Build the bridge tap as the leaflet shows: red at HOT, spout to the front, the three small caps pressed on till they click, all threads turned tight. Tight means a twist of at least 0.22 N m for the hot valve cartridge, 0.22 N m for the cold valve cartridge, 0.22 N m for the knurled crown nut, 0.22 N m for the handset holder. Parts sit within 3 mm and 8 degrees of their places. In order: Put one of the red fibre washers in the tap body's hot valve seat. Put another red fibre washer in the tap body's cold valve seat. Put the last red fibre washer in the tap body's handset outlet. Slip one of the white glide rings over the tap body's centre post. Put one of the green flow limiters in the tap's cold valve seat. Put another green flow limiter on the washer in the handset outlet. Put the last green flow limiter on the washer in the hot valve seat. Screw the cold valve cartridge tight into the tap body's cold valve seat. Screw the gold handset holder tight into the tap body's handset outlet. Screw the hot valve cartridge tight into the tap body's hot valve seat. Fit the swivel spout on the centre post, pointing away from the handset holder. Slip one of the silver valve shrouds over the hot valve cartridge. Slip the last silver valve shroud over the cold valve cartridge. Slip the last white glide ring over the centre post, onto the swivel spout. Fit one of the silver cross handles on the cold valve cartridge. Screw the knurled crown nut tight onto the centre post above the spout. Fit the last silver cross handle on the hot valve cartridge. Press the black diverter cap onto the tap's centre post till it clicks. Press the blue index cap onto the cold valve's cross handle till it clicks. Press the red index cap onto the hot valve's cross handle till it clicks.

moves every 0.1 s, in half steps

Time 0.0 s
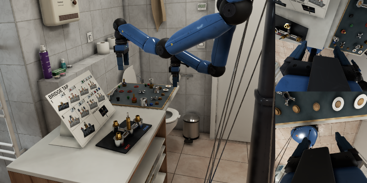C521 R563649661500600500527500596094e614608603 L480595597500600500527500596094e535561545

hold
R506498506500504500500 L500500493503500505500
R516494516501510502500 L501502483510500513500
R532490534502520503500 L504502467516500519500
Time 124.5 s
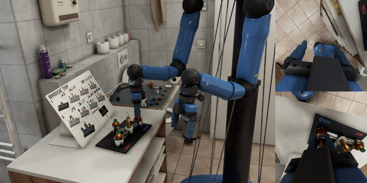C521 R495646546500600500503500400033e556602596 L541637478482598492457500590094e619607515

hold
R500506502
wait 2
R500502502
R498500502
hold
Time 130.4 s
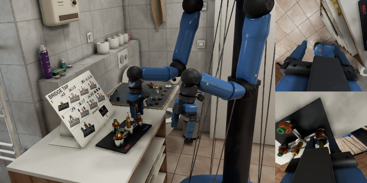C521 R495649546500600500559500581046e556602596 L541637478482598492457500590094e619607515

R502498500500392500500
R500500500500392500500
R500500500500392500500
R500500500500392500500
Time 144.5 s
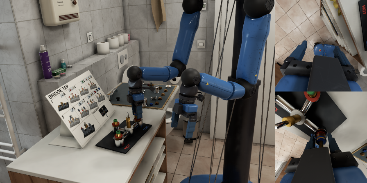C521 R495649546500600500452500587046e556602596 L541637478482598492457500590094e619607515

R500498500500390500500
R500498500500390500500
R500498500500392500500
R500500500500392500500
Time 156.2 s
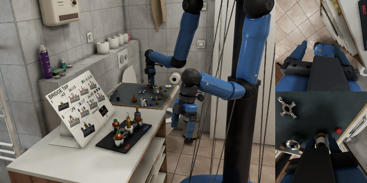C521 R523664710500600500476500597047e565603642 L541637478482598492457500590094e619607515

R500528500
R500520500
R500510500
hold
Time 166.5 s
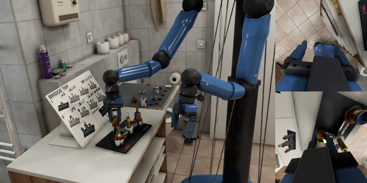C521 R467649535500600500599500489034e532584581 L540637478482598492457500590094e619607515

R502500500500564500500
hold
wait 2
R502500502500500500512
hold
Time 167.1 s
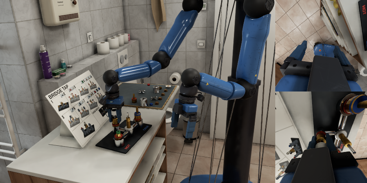C521 R467649535500600500596500471034e532584581 L541637478482598492457500590094e619607515

hold
R502500500
hold
R500498500
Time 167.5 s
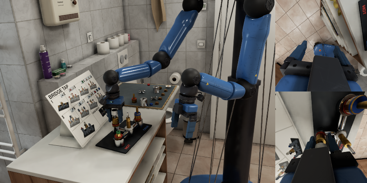C521 R467649535500600500596500471046e532585581 L541637478482598492457500590094e619607515

R500498500500474500500
R500500500500430500500
R500500500500402500500
R500498500500394500500
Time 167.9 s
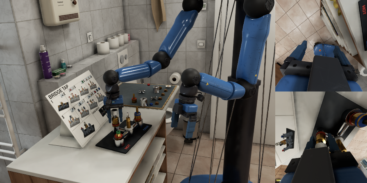C521 R467649535500600500599500515046e532585581 L541637478482598492457500590094e619607515

R500498500500392500500
R500500500500390500500
R500500500500390500500
R500498500500392500500
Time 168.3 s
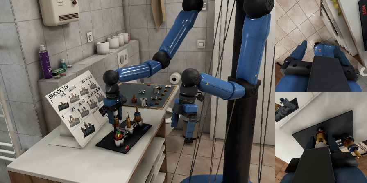C521 R467649535500600500555500583046e532584581 L541637478482598492457500590094e619607515

R500498500500392500500
R502500500500390500500
R502500500500390500500
R500500502500392500500
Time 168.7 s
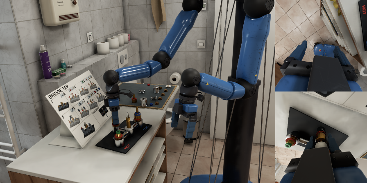C521 R467649534500600500476500597046e532585581 L541637478482598492457500590094e619607515

R500500502500392500500
R500500500500392500500
R500500500500392500500
R500498500500390500500
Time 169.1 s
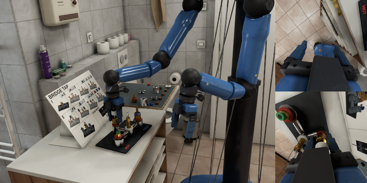C521 R467649535500600500412500548046e532585581 L541637478482598492457500590094e619607515

R502498500500390500500
R502500500500392500500
R500500500500392500500
R500500500500392500500
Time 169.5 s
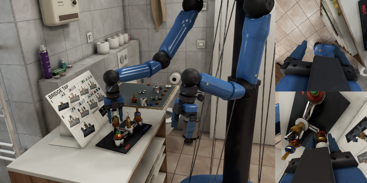C521 R467649535500600500405500468046e532585581 L541637478482598492457500590094e619607515

R500500500500392500500
R500500500500392500500
R500498500500390502500
R500498500500390502500
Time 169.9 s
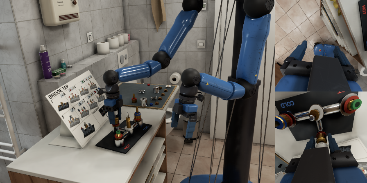C521 R467649535500600500460500408046e532585581 L541637478482598492457500590094e619607515

R500500502500416500500
R500500502500460500500
hold
hold
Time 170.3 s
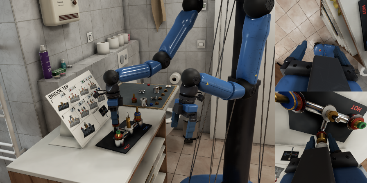C521 R467649535500600500498500400046e532585581 L541637478482598492457500590094e619607515

R502498500500502500476
hold
R500500500
hold
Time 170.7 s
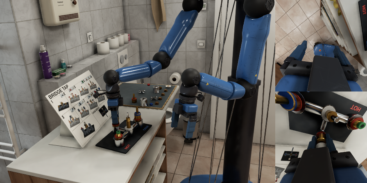C521 R467649534500600500497500400033e532585581 L541637478482598492457500590094e619607515

hold
hold
R500500502500524500500
R500500502500568500500
R500500502500600500500
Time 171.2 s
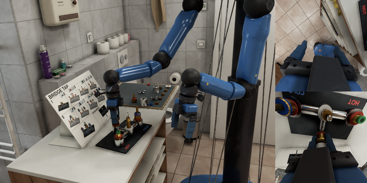C521 R467649534500600500474500403033e532585581 L541637478482598492457500590094e619607515

R500500502500608500500
R500500502500610500500
R500500504500610500500
R500500504500610500500
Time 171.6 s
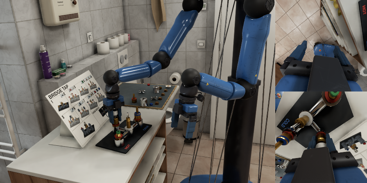C521 R467649534500600500412500453033e532585581 L541637478482598492457500590094e619607515

R502500504500610500500
R502500504500610500500
R502500504500610500500
R502500504500612500500
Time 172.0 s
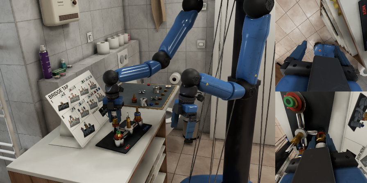C521 R467649534500600500406500534033e532584581 L540637478482598492457500590094e619607515

R504500504500612500500
R504500504500610500500
R504498504500610500500
R506498503500610500500
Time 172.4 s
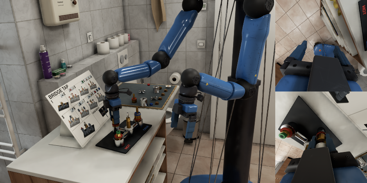C521 R466649534500600500462500592033e531584581 L540637478482598492457500590094e619607515

R506498503500610500500
R506498503500610500500
R506498501500610500500
R506498501500610500500
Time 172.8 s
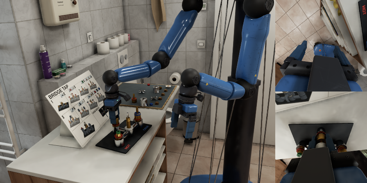C521 R466649535500600500542500591033e532584581 L540637478482598492457500590094e619607515

R506498501500610500500
R506498499500610500500
R506498499500610500500
R504498500500610500500
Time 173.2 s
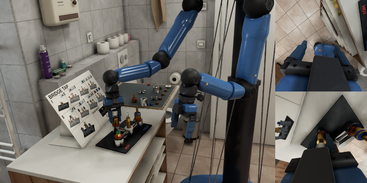C521 R467649535500600500595500530033e532585581 L540637478482598492457500590094e619607515

R504498500500610500500
R504498498500586500500
R502498498500540500500
R502498498500510500500
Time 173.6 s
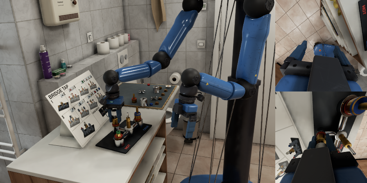C521 R467649535500600500596500472033e532585581 L541637478482598492457500590094e619607515

hold
hold
R502498498500500500513
hold
hold
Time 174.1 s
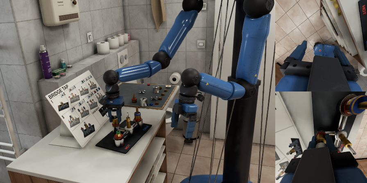C521 R467649535500600500596500471040e532585581 L541637478482598492457500590094e619607515

hold
hold
hold
R500500502500476500500
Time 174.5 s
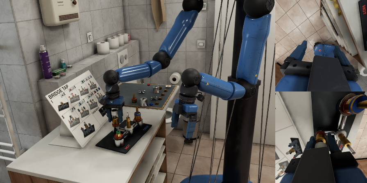C521 R467649534500600500596500473046e532585581 L541637478482598492457500590094e619607515

R500500502500432500500
R500498502500402500500
R500498500500392500500
R502500500500390500500
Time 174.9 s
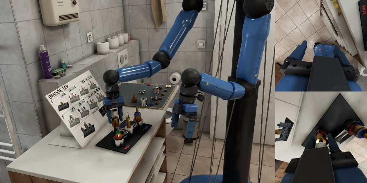C521 R467649535500600500590500544046e532585581 L541637478482598492457500590094e619607515

R502500500500390500500
R500500500500392500500
R500498500500392500500
R500498500500390500500
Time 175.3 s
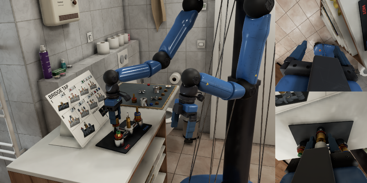C521 R467649535500600500527500596046e532585581 L541637478482598492457500590094e619607515

R500500500500390500500
R500500500500392500500
R500500500500392500500
R500498500500392500500
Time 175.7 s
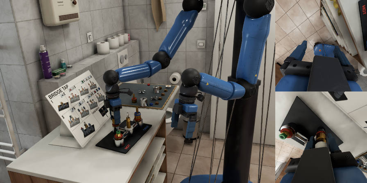C521 R467649535500600500448500585046e532585581 L541637478482598492457500590094e619607515

R500498500500392500500
R500500500500392500500
R502500500500390500500
R500498500500390502500
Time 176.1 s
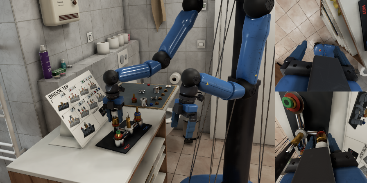C521 R467649534500600500402500519046e532584581 L541637478482598492457500590094e619607515

R500498500500392502500
R502500502500392500500
R502500502500392500500
R500500500500392500500
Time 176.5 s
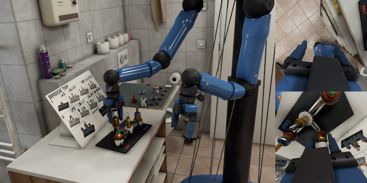C521 R467649535500600500420500441046e532585581 L541637478482598492457500590094e619607515

R500500500500390500500
R500500500500390500500
R500500500500392500500
R500498500500416500500
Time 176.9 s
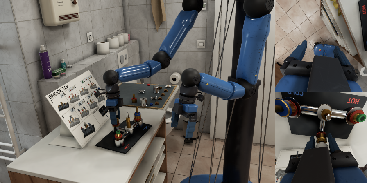C521 R467649535500600500487500401046e532585581 L541637478482598492457500590094e619607515

R500498500500460500500
hold
hold
R500500500500500500476
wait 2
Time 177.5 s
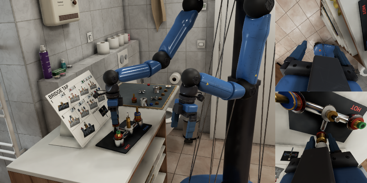C521 R467649535500600500498500400046e532584581 L541637478482598492457500590094e619607515

hold
hold
hold
R500498502500526500500
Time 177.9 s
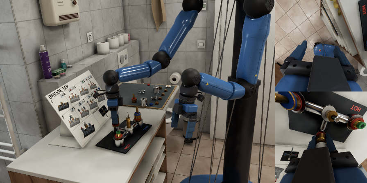C521 R467649534500600500495500400034e532584581 L541637478482598492457500590094e619607515

R500498502500570500500
R502498502500598500500
R502498502500606500500
R502498502500608500500
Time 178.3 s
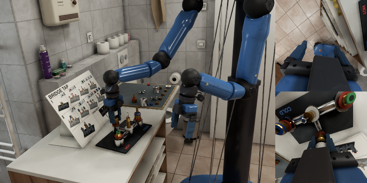C521 R467649534500600500430500429034e532585581 L540637478482598492457500590094e619607515

R502498502500610500500
R502498502500610500500
R502498502500610500500
R502498504500608500500
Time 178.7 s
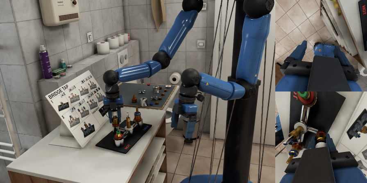C521 R467649534500600500400500504034e532585581 L540637478482598492457500590094e619607515

R502498504500608500500
R502498504500610500500
R504498504500610500500
R504498504500608500500
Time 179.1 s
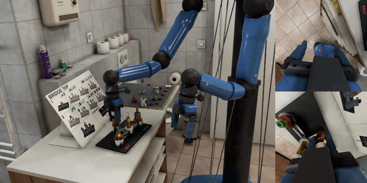C521 R467649534499600500436500577034e532585581 L540637478482598492457500590094e619607515

R504498504500608500500
R504498502500610498500
R504498502500610498500
R504498502500608500500
